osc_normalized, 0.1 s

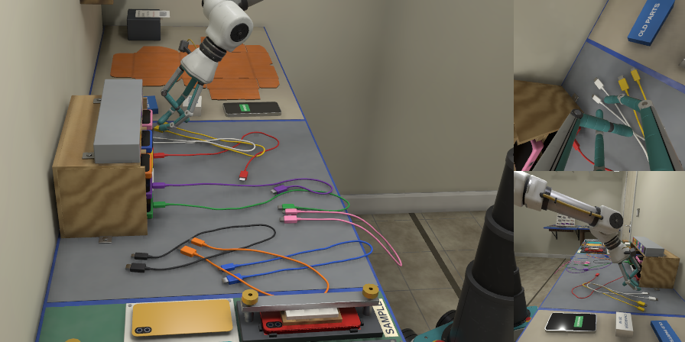R 632 -576 904, 55 -18 -82, -78 25 -58, 46, tips 0 53 155, 15 9 199, -16 9 200. Base. Camera 1139 751 1596, -44 -74 -50, -87 48 5

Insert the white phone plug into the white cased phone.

[0.057, 0.000, -0.040, 0.000, 0.000, 0.000, 0.47, 0.000, 0.000, 0.000, 0.000, 0.000, 0.000, 0.000, 0.000, 0.000, 0.000, 0.000, 0.000]
